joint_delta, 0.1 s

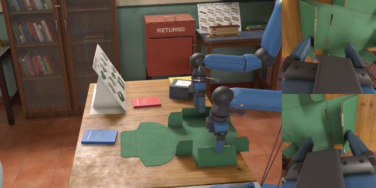R joints -2 9 89 17 -97 4, 495 -140 81, 0 29 -96, -1 -96 -29, 94. L joints -2 9 88 17 -97 3, 494 138 81, -1 -28 -96, -1 -96 28, 94. Torso joints 757. Base. Camera 830 1241 788, -4 -91 -41, -100 6 -4

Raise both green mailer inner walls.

R512499501420492473500 L515501496424496475500 B500500500
